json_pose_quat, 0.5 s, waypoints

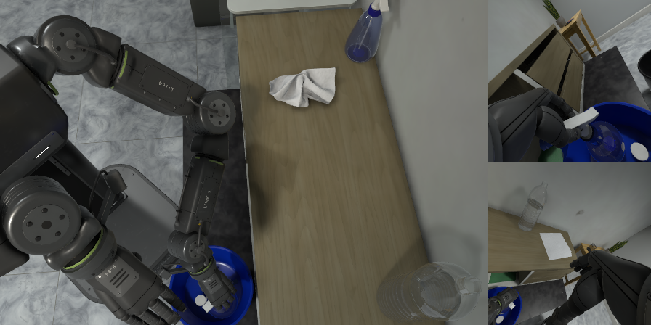R 473 34 625, 0 0 -100, 100 0 0, 81, tips 13 -10 103, 18 89 104, 3 90 105, -11 90 102, -24 88 86. L 500 79 183, 6 -2 -100, -97 22 -6, 14, tips 13 -25 104, 18 -53 105, 4 -51 105, -11 -49 103, -23 -49 92. Camera 613 83 1174, -28 29 -91, 75 66 -2
{"right": {"position": [0.473, 0.034, 0.625], "rotation": [0.000, -0.707, -0.707, 0.001], "gripper": 0.081, "thumb": [0.013, -0.010, 0.103], "index": [0.018, 0.089, 0.104], "middle": [0.003, 0.090, 0.105], "ring": [-0.011, 0.090, 0.102], "little": [-0.024, 0.088, 0.086]}, "left": {"position": [0.500, 0.079, 0.183], "rotation": [0.016, -0.624, 0.781, -0.028], "gripper": 0.014, "thumb": [0.013, -0.025, 0.104], "index": [0.018, -0.053, 0.105], "middle": [0.004, -0.051, 0.105], "ring": [-0.011, -0.049, 0.103], "little": [-0.023, -0.049, 0.092]}}

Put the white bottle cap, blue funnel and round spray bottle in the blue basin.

{"right": {"rotation": [0.000, -0.707, -0.707, 0.000]}, "left": {"position": [0.500, 0.079, 0.182], "gripper": 0.018, "thumb": [0.013, -0.023, 0.105], "index": [0.018, -0.055, 0.105], "middle": [0.004, -0.054, 0.105], "ring": [-0.011, -0.052, 0.103], "little": [-0.023, -0.052, 0.092]}}
